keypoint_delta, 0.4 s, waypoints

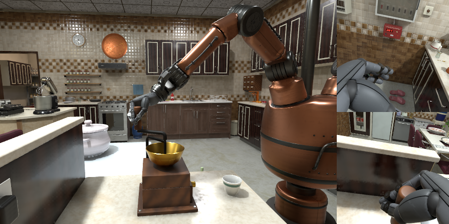R -104 107 598, -15 78 -60, -97 0 24, 0, tips 15 38 103, 21 43 106, 4 40 103, -8 37 46. L 765 -83 485, -74 54 -40, -52 -9 85, 81, tips 13 10 103, 18 -89 104, 3 -89 105, -11 -90 102. Camera 1264, 0 13 99, 100 0 0

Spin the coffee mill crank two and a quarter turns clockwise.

R562499554500500501500500501t500514494i496487494m500495497r499500501 L502500501500499500500499500
